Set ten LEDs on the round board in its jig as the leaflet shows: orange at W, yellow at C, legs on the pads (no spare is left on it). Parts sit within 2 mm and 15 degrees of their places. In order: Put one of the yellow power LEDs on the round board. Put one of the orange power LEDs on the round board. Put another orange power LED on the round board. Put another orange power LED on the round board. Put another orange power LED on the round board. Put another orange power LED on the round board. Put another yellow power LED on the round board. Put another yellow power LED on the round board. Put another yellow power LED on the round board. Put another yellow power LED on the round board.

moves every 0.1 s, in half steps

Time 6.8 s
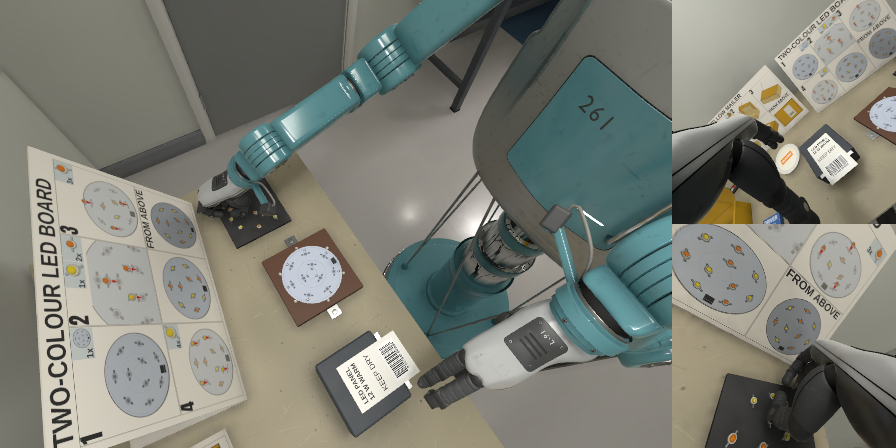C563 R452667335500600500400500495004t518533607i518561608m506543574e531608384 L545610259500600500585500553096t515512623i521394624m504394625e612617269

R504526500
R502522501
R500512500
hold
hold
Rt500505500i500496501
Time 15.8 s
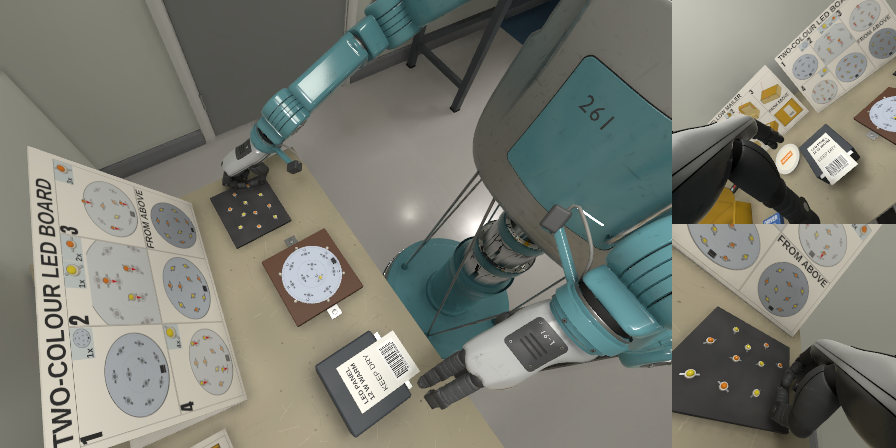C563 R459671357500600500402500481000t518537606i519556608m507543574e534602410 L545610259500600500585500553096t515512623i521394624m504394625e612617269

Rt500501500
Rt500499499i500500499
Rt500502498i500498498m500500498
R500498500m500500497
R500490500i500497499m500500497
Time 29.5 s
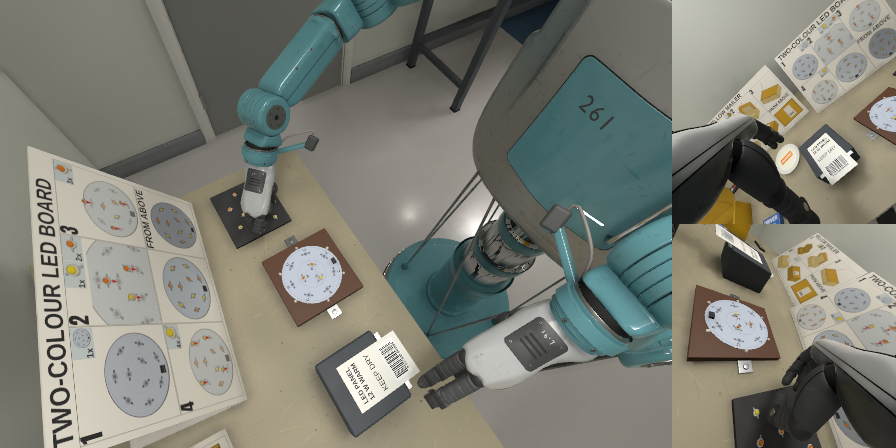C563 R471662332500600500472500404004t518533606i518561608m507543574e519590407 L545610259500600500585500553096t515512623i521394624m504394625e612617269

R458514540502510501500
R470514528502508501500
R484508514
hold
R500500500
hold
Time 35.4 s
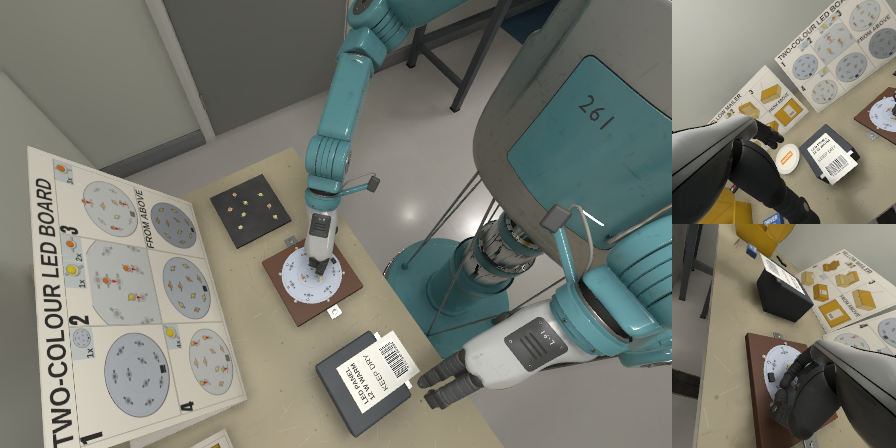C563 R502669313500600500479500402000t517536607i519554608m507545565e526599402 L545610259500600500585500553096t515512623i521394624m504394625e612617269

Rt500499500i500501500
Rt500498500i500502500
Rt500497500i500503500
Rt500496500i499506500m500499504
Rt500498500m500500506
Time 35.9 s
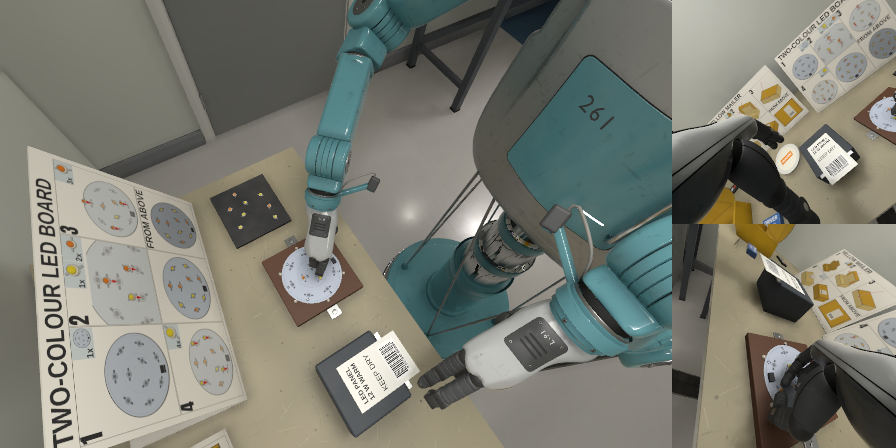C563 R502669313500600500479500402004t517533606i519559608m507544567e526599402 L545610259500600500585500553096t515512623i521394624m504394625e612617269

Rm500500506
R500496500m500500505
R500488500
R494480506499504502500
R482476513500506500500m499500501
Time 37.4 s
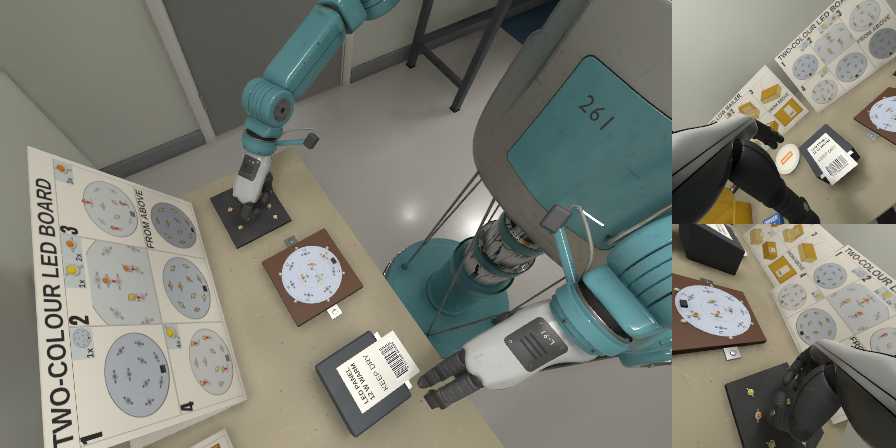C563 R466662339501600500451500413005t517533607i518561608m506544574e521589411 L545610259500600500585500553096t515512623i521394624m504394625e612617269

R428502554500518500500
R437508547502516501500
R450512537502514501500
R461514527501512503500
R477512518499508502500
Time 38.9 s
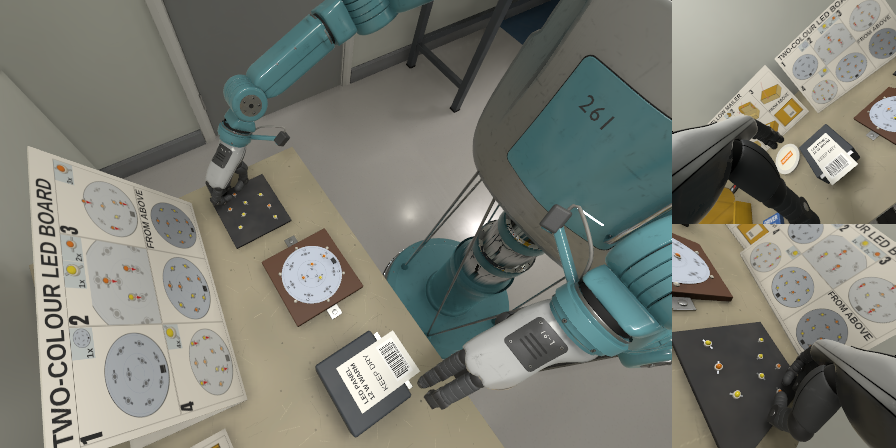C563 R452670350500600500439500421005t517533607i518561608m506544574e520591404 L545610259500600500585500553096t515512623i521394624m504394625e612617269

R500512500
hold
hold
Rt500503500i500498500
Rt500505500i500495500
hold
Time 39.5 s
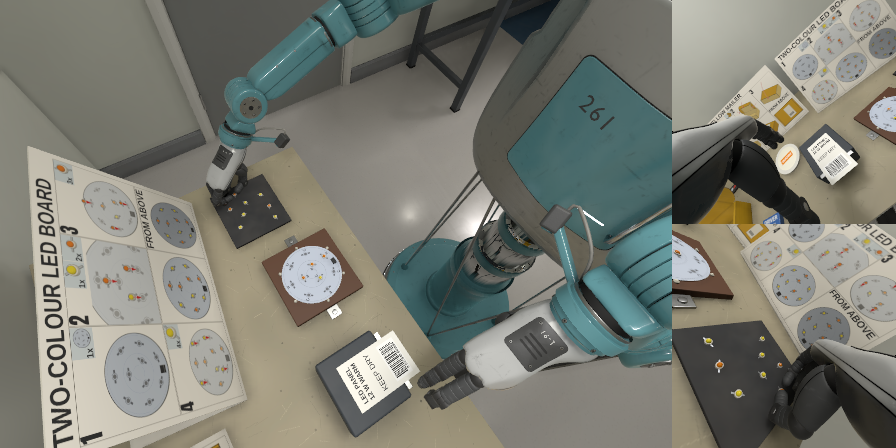C563 R452671350500600500439500421000t517536607i518558607m506544574e520592404 L545610259500600500585500553096t515512623i521394624m504394625e612617269

Ri500495501
R502502501i500496501
Ri500495500
Rt500498499i500499499
Rt501501498i501498498m500500498
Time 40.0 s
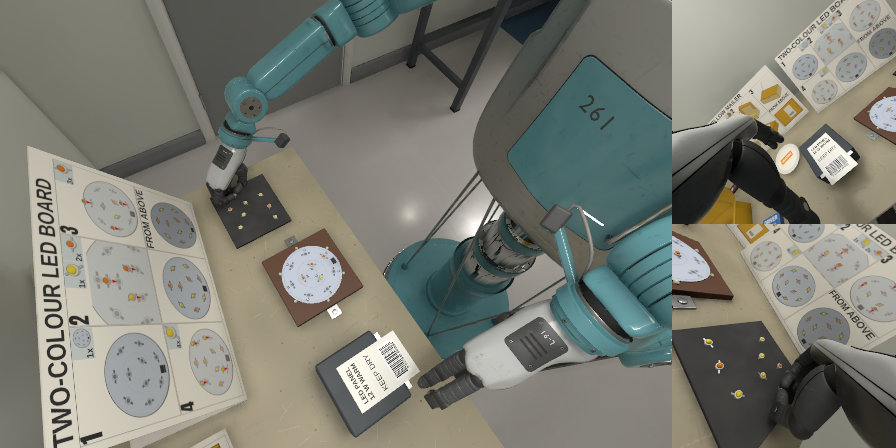C563 R452671350500600500439500421000t517536606i519555608m506544574e520592404 L545610259500600500585500553096t515512623i521394624m504394625e612617269

R502502501m500500497
R500494500t501504498i501497499m500500497
R501486498i500497499m500500497
R508478488m500500497
R516474475m500500497
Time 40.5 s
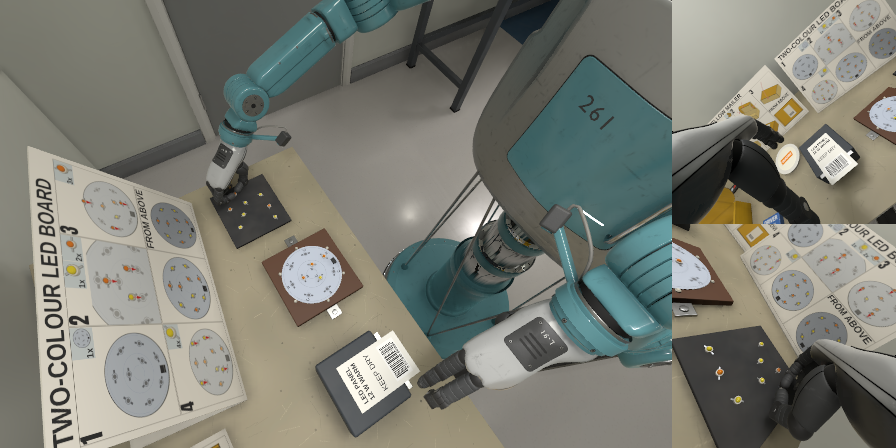C563 R453668348500600500439500421000t518536606i519555608m506544569e520591405 L545610259500600500585500553096t515512623i521394624m504394625e612617269

R528474461m500500497
R536474447500498500500m500500497e497492508
R545478434e498498499
R551480424500498500500t500503499m500501497
R554488418
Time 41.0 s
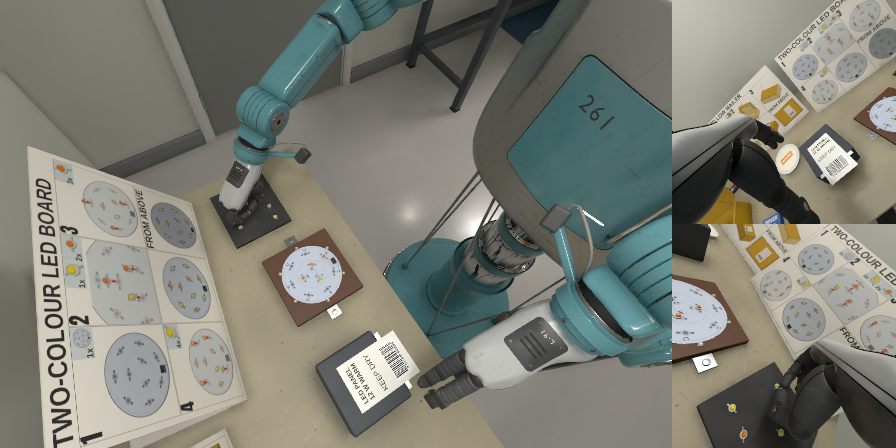C563 R464662332500600500440500420000t518536606i519555608m506544565e520590406 L545610259500600500585500553096t515512623i521394624m504394625e612617269

R554496418500498500500
R556500420
R556502420498498499500
R556502420498496499500
R553502420
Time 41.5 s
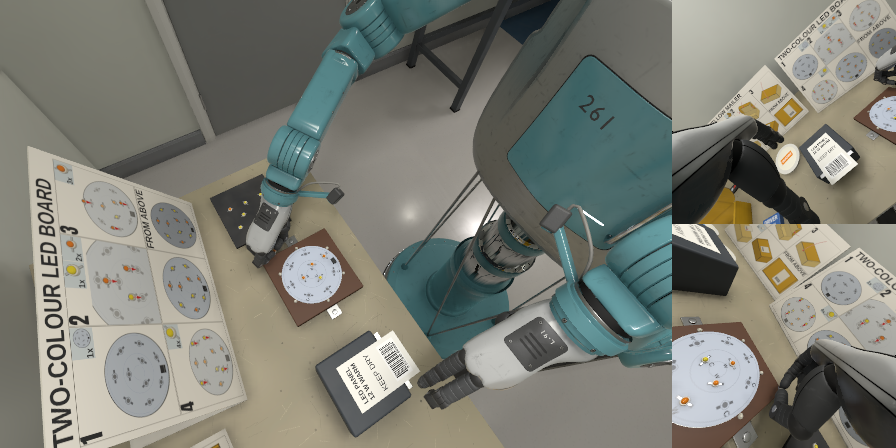C563 R479662311500600500442500419000t518536606i519555608m506545564e522598396 L545610259500600500585500553096t515512623i521394624m504394625e612617269

R548506429
R542510439500498500500
R532514454
R520514468
R512508484
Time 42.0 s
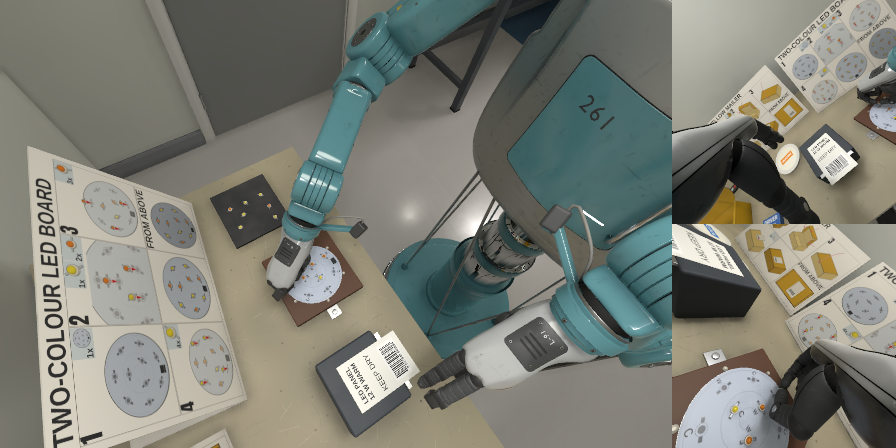C563 R488665298500600500442500418000t518536606i519554608m506545564e525603386 L545610259500600500585500553096t515512623i521394624m504394625e612617269

hold
R500500500
hold
hold
R497504501500494500500
R496506502500488500500
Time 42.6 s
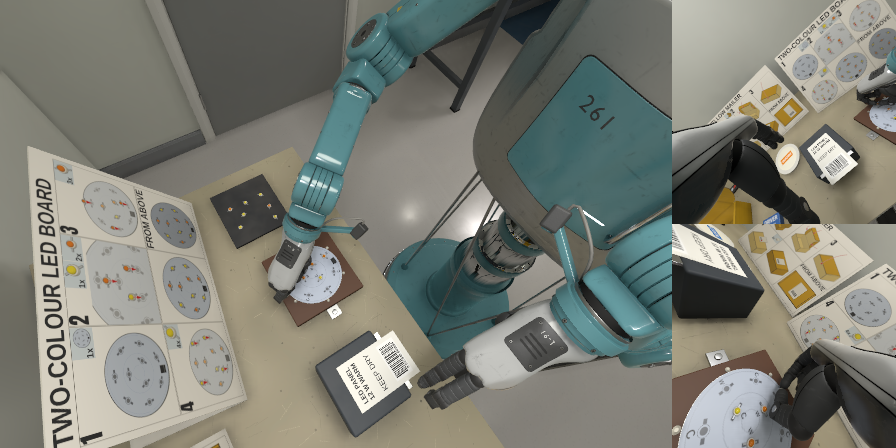C563 R488665298500600500445500417000t518536606i519554608m506545564e525603385 L545610259500600500585500553096t515512623i521394624m504394625e612617269

R495508504500486500500
R495508504500486500500
R496512502
R500514500500496500500
R502512501
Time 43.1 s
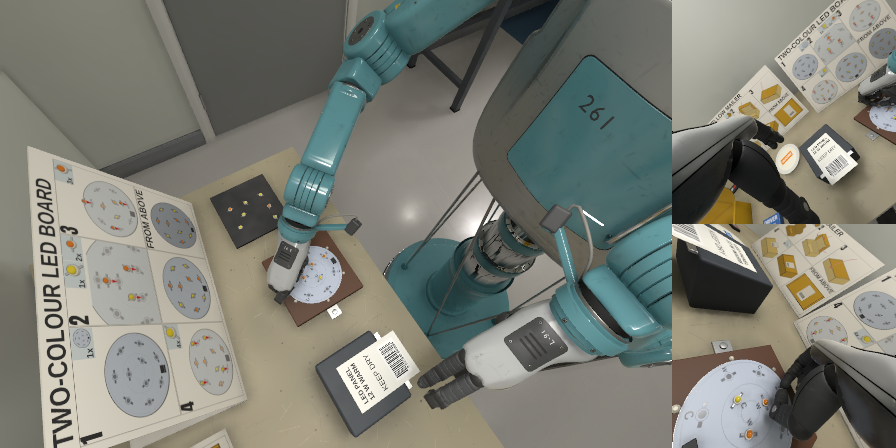C563 R487668298500600500452500412000t518536606i519554608m506545564e524602385 L545610259500600500585500553096t515512623i521394624m504394625e612617269

R500508500
hold
R500502500
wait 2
Rt500502499i500498499
Rt500501500i500499500
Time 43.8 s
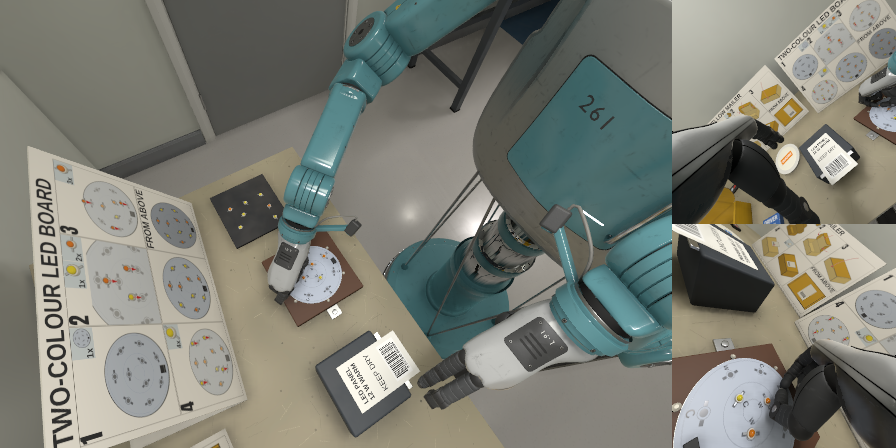C563 R487669298500600500452500412000t518536606i519555608m506545564e524602385 L545610259500600500585500553096t515512623i521394624m504394625e612617269

Rt500499500i500501500
Rt500498500i500502500
Rt500497500i500503500
Rt500496500i499506500m500500502
Rt500498500m500499507
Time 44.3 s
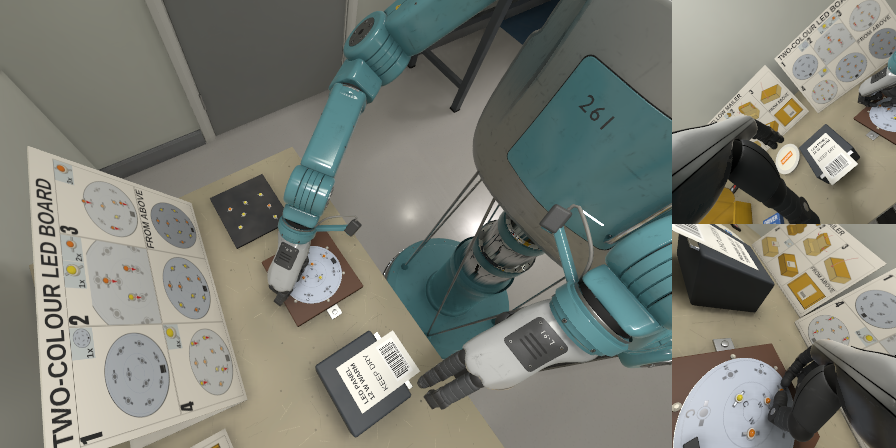C563 R487669298500600500452500412004t517533606i518559608m506545565e524602385 L545610259500600500585500553096t515512623i521394624m504394625e612617269

Rm500498508
R500496500m500499507
R500488500
R497482508500504500500
R493476522500508500500
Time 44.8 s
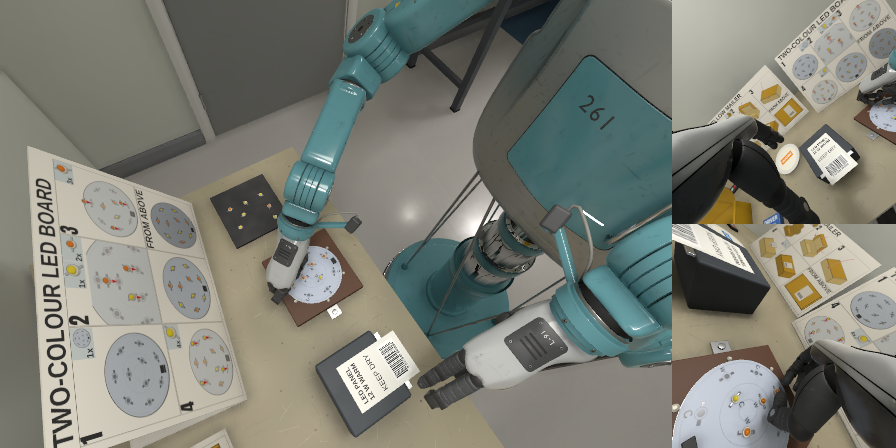C563 R486666300500600500450500413005t517533606i518561608m506543573e524602386 L545610259500600500585500553096t515512623i521394624m504394625e612617269

R488476542500514500500m500500501
R478474560500520500500e497486553
R475482577500522500500
R468490591500524500500
R467498600500524500500
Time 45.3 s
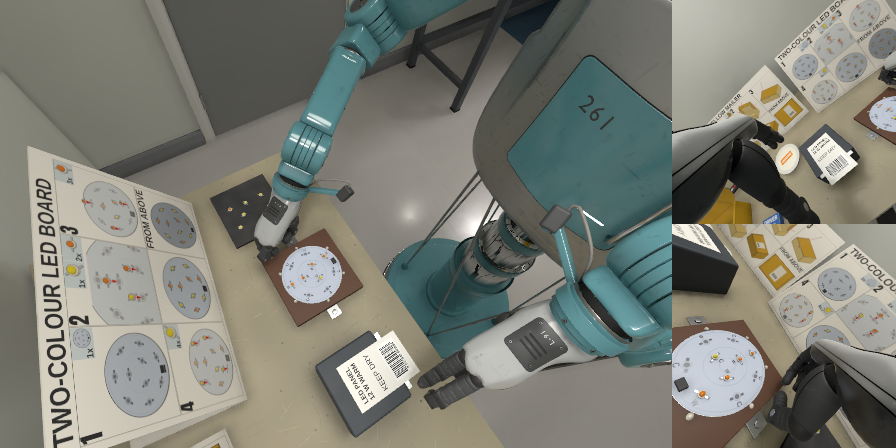C563 R480662319500600500434500424005t517533606i518561608m506543574e525599400 L545610259500600500585500553096t515512623i521394624m504394625e612617269

R466500602500524500500
R468504596500524500500
R472510584500524500500
R478512569500522500500
R484514551501518498500
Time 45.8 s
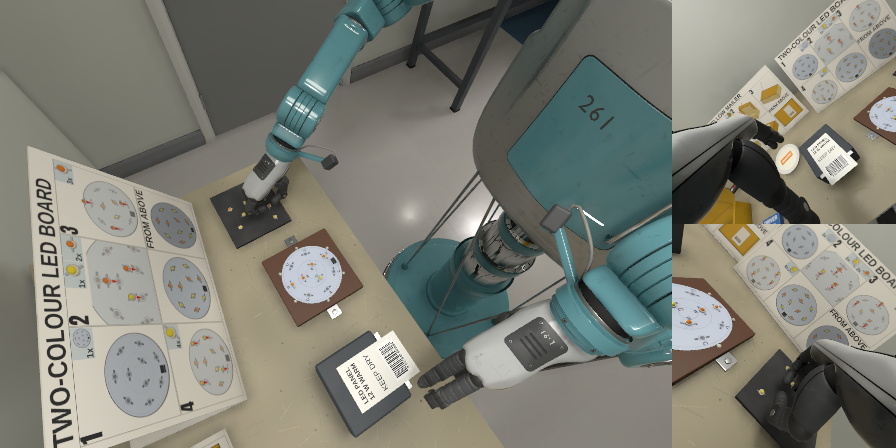C563 R473663341500600499420500440005t517533606i518561608m506543574e528594414 L545610259500600500585500553096t515512623i521394624m504394625e612617269

R490512531501510498500
R494506513502504501500
R498502503
hold
hold
R500508500
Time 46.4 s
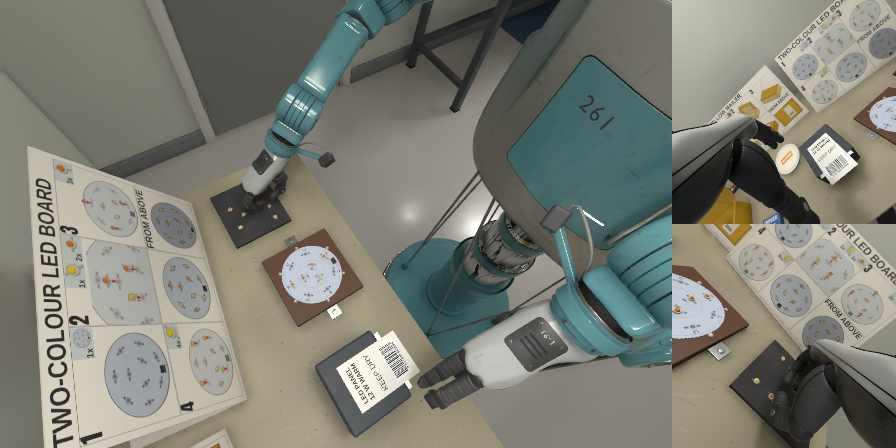C563 R472665344500600500418500442005t517533606i518561608m506543574e529594416 L545610259500600500585500553096t515512623i521394624m504394625e612617269

R500518500
R500522500
R500520500
R500520500
R500518500
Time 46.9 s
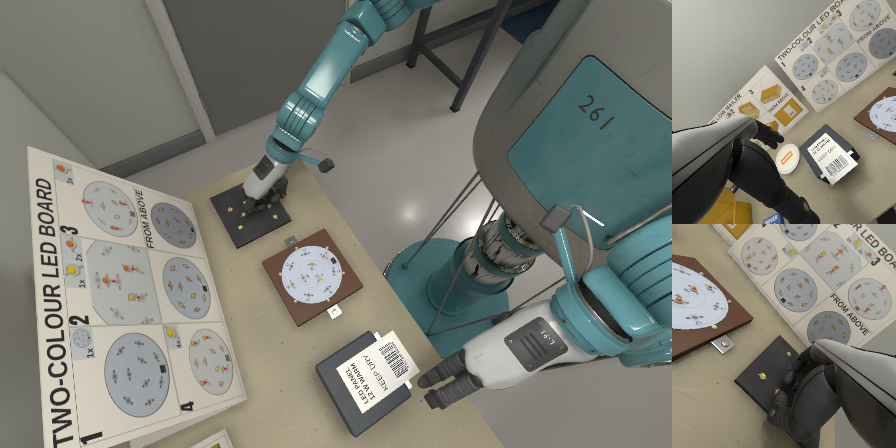C563 R472670344500600500418500442005t517533606i518561608m506543574e530596414 L545610259500600500585500553096t515512623i521394624m504394625e612617269

R500512500
R501504498500498500500
hold
hold
hold
Rt500505500i500495500
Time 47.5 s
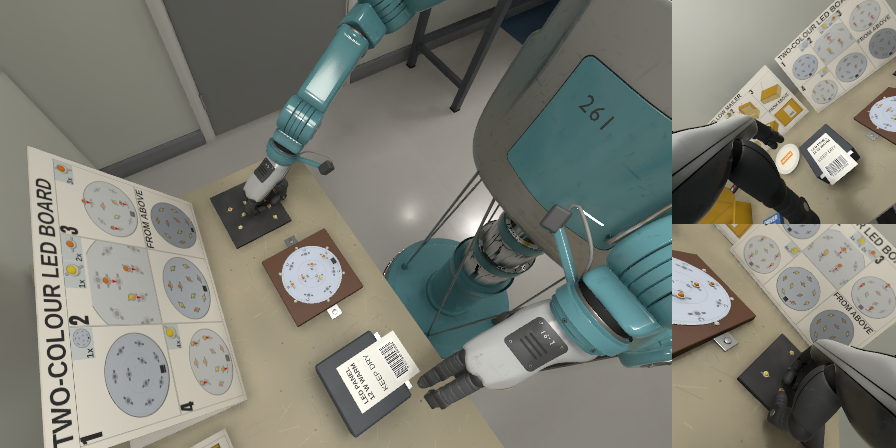C563 R472671343500600500419500442004t517533606i518561608m506543574e530596413 L545610259500600500585500553096t515512623i521394624m504394625e612617269

hold
hold
Ri500495500
hold
Rt500499500i500498500
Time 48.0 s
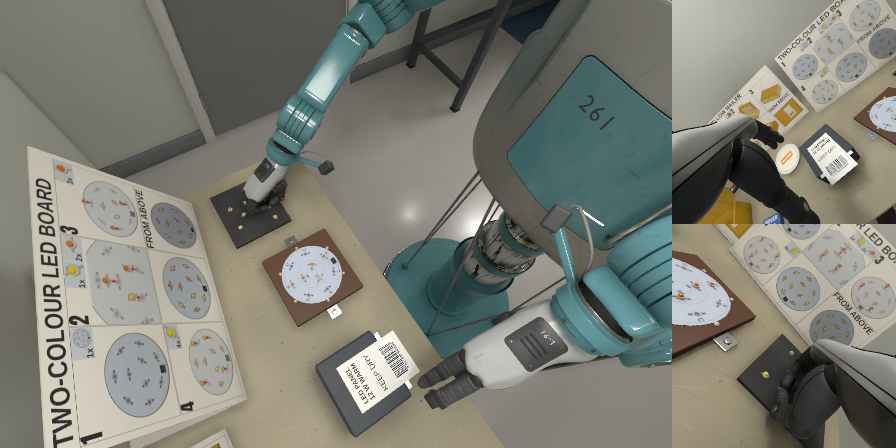C563 R472671343500600500419500442000t517537607i519555608m506543574e530596413 L545610259500600500585500553096t515512623i521394624m504394625e612617269

Rt500499499i500499499
Rt501501498i501498498m500500497
R500498500
R500490500t501504498i501497499m500500497
R503480495500504500500t500504499m500500497
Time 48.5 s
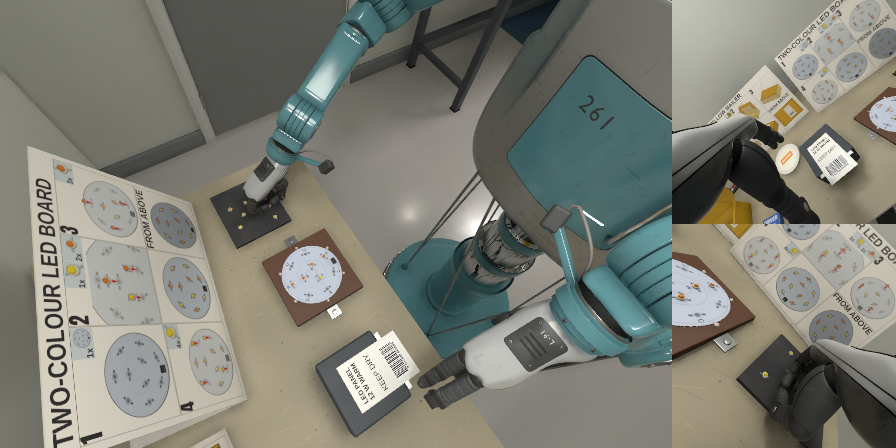C563 R472670343500600500419500442000t518536606i519555607m506543571e530596414 L545610259500600500585500553096t515512623i521394624m504394625e612617269

R509476487500512500500i500497499m500500497
R516474475500520500500m500500497
R525474464500528500500m500500497e510522480
R532476454500532500500m500500497
R537478445500534500500
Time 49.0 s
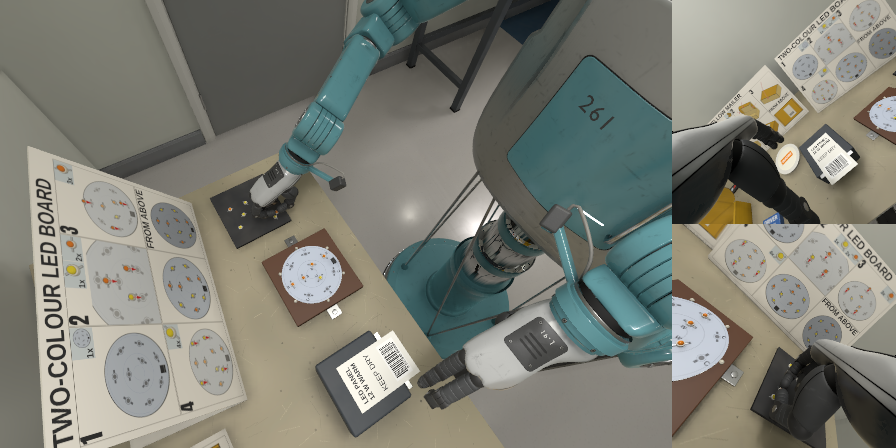C563 R478663335500600500408500461000t517537606i519555608m507543566e532601410 L545610259500600500585500553096t515512623i521394624m504394625e612617269

R542484441500534500500
R543492440500534500500m500501499
R543498437502534501500
R543500437502534501500
R544502438500534500500
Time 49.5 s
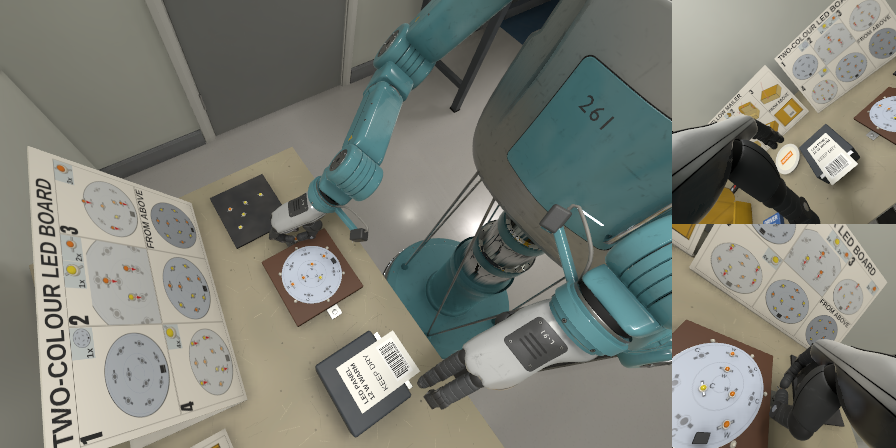C563 R489662319500600500400500492000t517537606i519555608m507544565e539612392 L545610259500600500585500553096t515512623i521394624m504394625e612617269

R543502440500534500500
R543500440500532500500e523516415
R543500440502532501500e522510414
R539506442502534501500e524506414
R535510449500534500500
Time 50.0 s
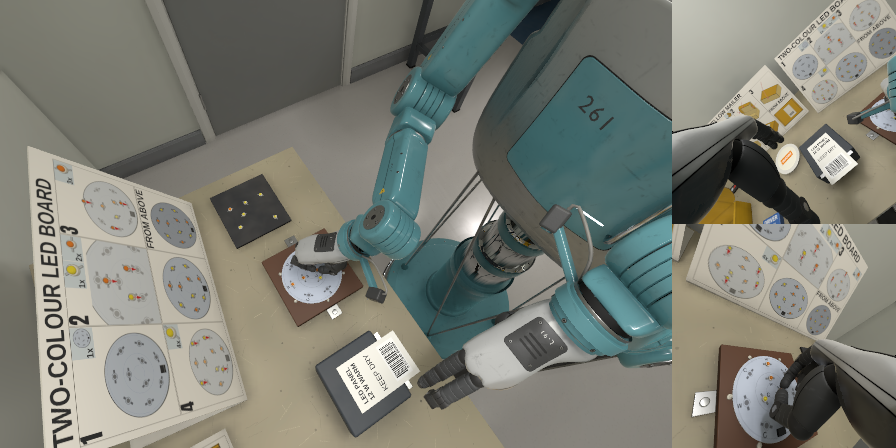C563 R500662303500600500403500523000t517537606i519555608m507544565e546616370 L545610259500600500585500553096t515512623i521394624m504394625e612617269

R529512459500530500500
R521514471500524500500
R514512483500514500500
R505506492500506500500
hold
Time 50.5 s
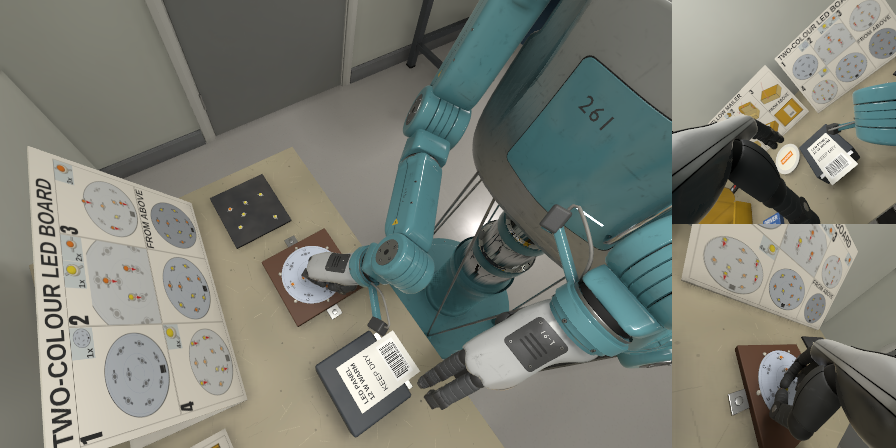C563 R504665297500600500407500538000t517537606i519555608m507544565e551615358 L545610259500600500585500553096t515512623i521394624m504394625e611617269

R500500500
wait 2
R500508500500508500500
R500514500500514500500
R501516498500510500500
R500514500500504500500
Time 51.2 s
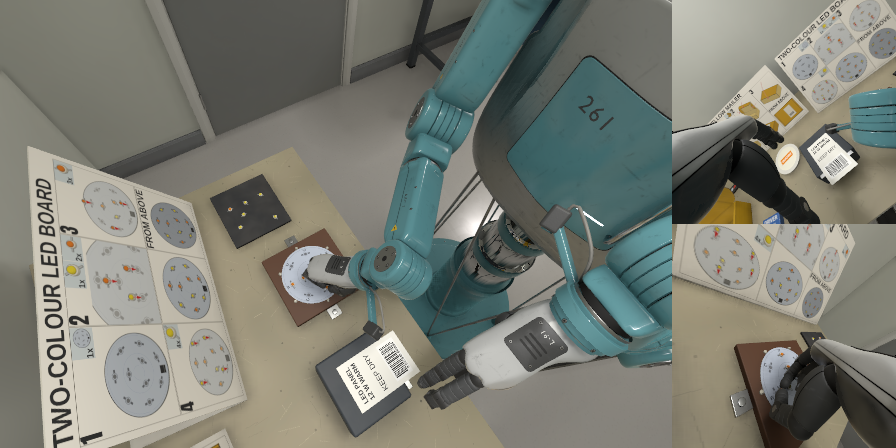C563 R504667297500600500410500544000t517537606i519555608m507544565e551615356 L545610259500600500585500553096t515512623i521394624m504394625e612617269

R500512500
R500508500
hold
R500502500
hold
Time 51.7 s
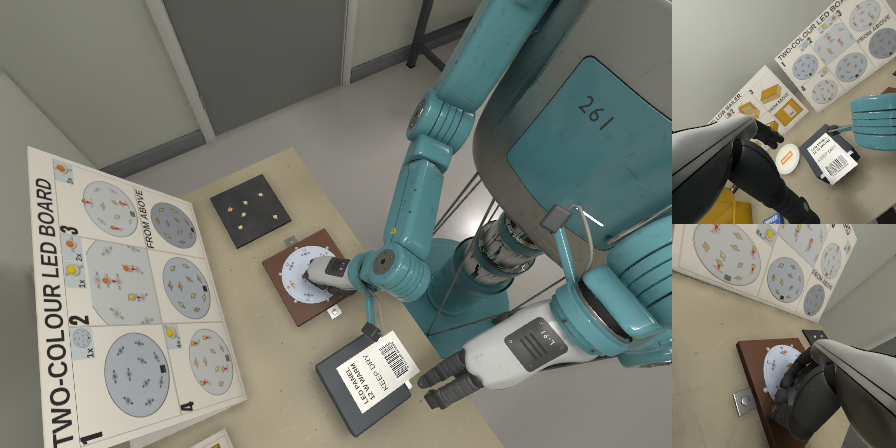C563 R504669297500600500410500544000t517537606i519555608m507544565e552615355 L545610259500600500585500553096t515512623i521394624m504394625e612617269

hold
hold
Rt500502499i500498499
Rt500499500i500499500
Ri500501500
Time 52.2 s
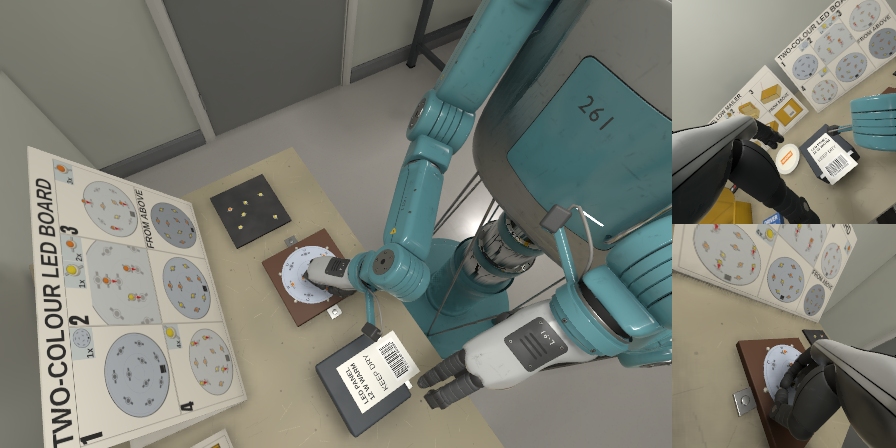C563 R504669297500600500410500544000t517536606i519555608m507544565e552615355 L545610259500600500585500553096t515512623i521394624m504394625e612617269

Rt500498500i500502500
Rt500497500i499505500m500500501
Rt500497500i499506500m500498503
Rm500500506
Rm500500506
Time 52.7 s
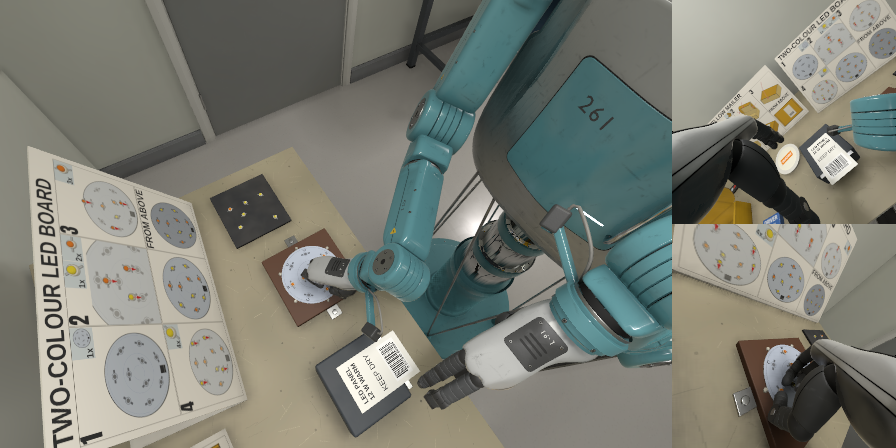C563 R504669297500600500410500544003t517533606i518560608m507543567e552615355 L545610259500600500585500553096t515512623i521394624m504394625e612617269

R500496500m500501506
R500488500m500500502
R494482506500502500500m500500502
R481478514500506500500m500500502
R465474525500510500500
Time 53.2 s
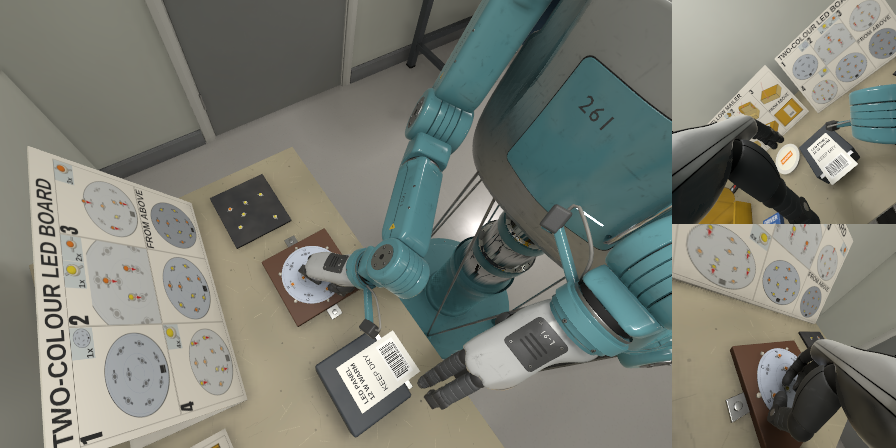C563 R503666299500600500411500546005t517533606i518561608m507543573e551615356 L545610259500600500585500553096t515512623i521394624m504394625e612617269

R451474535500514500500
R438480546500514500500
R425492554500516500500e460488522
R417498559500516500500
R415500562500516500500
